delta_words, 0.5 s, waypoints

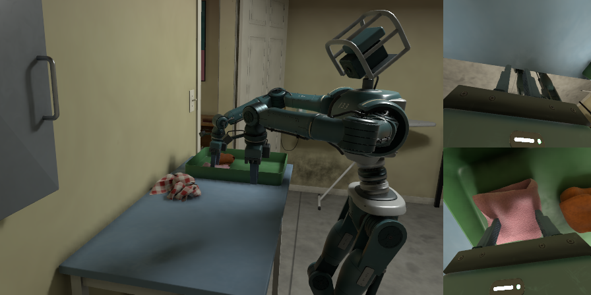R -22 519 1701, -11 99 2, 23 1 97, 73. L 109 380 1114, 3 99 17, 21 -17 96, 26. Base. Camera 561, 0 25 97, 100 -2 0

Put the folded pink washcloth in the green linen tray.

R right 20 up 105 near 5 tipaway 0 close 18 L right 0 B500500500
